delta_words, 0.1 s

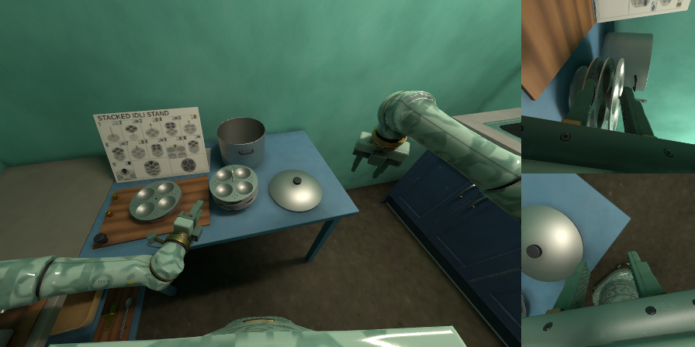R 318 381 367, 10 98 14, 88 -2 -48, 50. L -213 521 321, 12 24 96, 23 -95 21, 34. Base. Head -2 47. Camera 624, 0 73 68, 100 0 0

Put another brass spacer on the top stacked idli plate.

R right 0 L left 56 up 1 away 5 tipnear 7 tipleft 8 B500500500
